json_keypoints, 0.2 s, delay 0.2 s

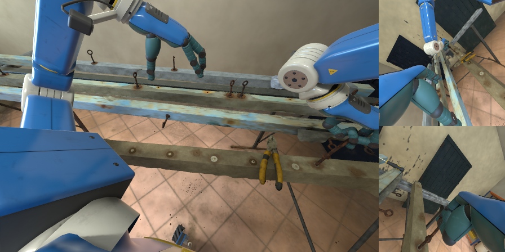R 485 -192 1229, 4 -34 -94, -17 -93 33, 0, tips 21 44 80, 17 52 126, 6 44 74. L 398 225 1343, 20 2 -98, -50 86 -9, 96, tips 15 13 123, 21 -106 124, 4 -107 125. Camera 122 38 1509, 61 33 -72, 48 -88 0
{"right": {"points": [479.9, -151.9, 1342.1, 486.2, -182.9, 1225.9, 482.8, -201.5, 1232.4], "thumb": [20.7, 44.3, 80.2], "index": [16.5, 51.9, 125.7], "middle": [6.3, 43.6, 74.3]}, "left": {"points": [374.2, 222.7, 1460.6, 369.1, 274.7, 1338.0, 426.6, 174.4, 1347.9], "thumb": [15.0, 12.6, 122.7], "index": [21.2, -105.6, 124.3], "middle": [4.0, -106.6, 125.0]}}

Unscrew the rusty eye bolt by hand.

{"right": {"points": [465.7, -128.2, 1342.3, 471.9, -159.3, 1226.1, 468.6, -178.2, 1232.7], "thumb": [20.6, 44.4, 80.3], "index": [15.4, 54.8, 125.8], "middle": [6.2, 43.4, 74.2]}, "left": {"points": [377.1, 227.6, 1459.1, 371.8, 279.1, 1336.3, 429.3, 178.9, 1346.5], "thumb": [15.1, 12.2, 122.4], "index": [21.3, -105.5, 123.6], "middle": [4.1, -106.7, 125.0]}}
